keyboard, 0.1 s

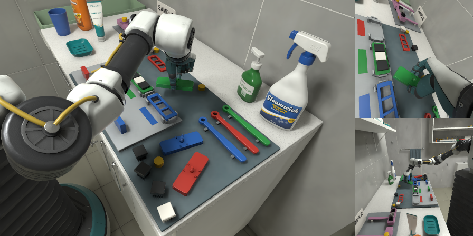R 8 406 555, 1 100 -1, 16 1 99, 33, tips 15 24 124, 24 72 125, 6 72 125, -10 43 56, -22 42 51. Base. Camera 485, 3 71 70, 100 -4 0

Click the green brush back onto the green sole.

> a17 w6 e7 x15 thumb 1 2 -2 middle 0 -1 -1
